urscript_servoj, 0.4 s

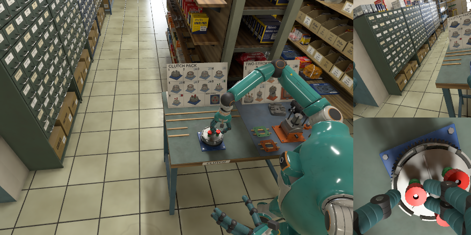R joints 116 60 -110 99 111 -65 42, 483 -192 105, 1 0 -100, 98 18 1, 26, tips 0 -22 145, 12 21 146, -12 21 146. L joints -6 52 53 137 -76 53 -124, 360 335 337, 81 -58 -7, -56 -75 -36, 126, tips 0 75 145, 12 -74 147, -12 -74 147. Torso joints 477. Base. Camera 445 679 1011, 23 -68 -70, -93 -36 4
servoj([2.0159, 1.0466, -1.9220, 1.7212, 1.9306, -1.1419, 0.7403]) # right
rq_move(203) # right
set_thumb([0.000, -0.022, 0.145]) # right
set_index([0.012, 0.021, 0.146]) # right
set_middle([-0.012, 0.021, 0.146]) # right
servoj([-0.1111, 0.9053, 0.9244, 2.3972, -1.3350, 0.9280, -2.1644]) # left
rq_move(0) # left
set_thumb([0.000, 0.075, 0.145]) # left
set_index([0.012, -0.074, 0.147]) # left
set_middle([-0.012, -0.074, 0.147]) # left
set_torso([0.477])
set_base([0.000, 0.000, 0.0000])

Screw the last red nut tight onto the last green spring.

servoj([1.9464, 1.0615, -1.8227, 1.7169, 1.8752, -1.2044, -0.1318]) # right
rq_move(202) # right
set_index([0.012, 0.020, 0.146]) # right
set_base([0.000, 0.000, -0.0001])
